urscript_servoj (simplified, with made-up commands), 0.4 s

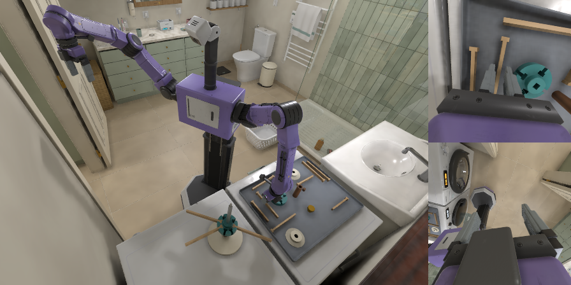R joints 169 37 27 63 68 159 114, 431 -414 581, 0 0 -100, 0 -100 0, 94. L joints 144 32 -41 122 20 -28 4, 252 465 41, -10 -18 -98, -86 50 0, 22. Torso joints 824. Base. Camera 904 461 1022, -64 -31 -70, -48 88 4
right: servoj([2.9529, 0.6407, 0.4682, 1.0927, 1.1806, 2.7721, 1.9812])
right: rq_move(0)
left: servoj([2.5149, 0.5610, -0.7123, 2.1249, 0.3483, -0.4830, 0.0682])
left: rq_move(196)
set_torso([0.824])
set_base([0.000, 0.000, 0.0000])

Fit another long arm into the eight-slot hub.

right: servoj([2.9533, 0.6415, 0.4677, 1.0931, 1.1803, 2.7719, 1.9809])
left: servoj([2.4530, 0.6084, -0.6716, 2.0905, 0.3385, -0.4416, 0.0559])
set_base([0.000, 0.000, -0.0001])
